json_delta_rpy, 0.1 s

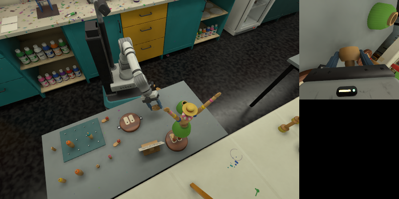R 191 -671 788, 35 -46 -81, 78 -33 53, 64. Base. Camera 7 -1187 1662, 15 55 -82, 97 -24 1

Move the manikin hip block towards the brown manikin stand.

{"arm": {"position": {"x": -2.7, "y": -5.8, "z": -1.4}, "rotation": {"roll": -3.8, "pitch": 5.0, "yaw": 3.6}, "grip": 0.49}}
